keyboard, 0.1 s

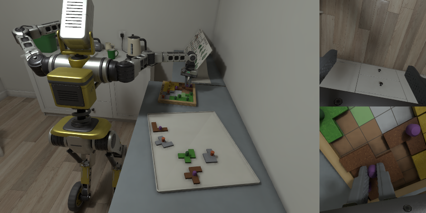R 227 597 1233, 0 100 0, -93 0 38, 14. L -593 450 1362, 0 100 0, -100 0 9, 110. Base. Camera 644, 2 54 84, 100 -4 0

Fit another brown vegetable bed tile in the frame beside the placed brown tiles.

R> f2 x14
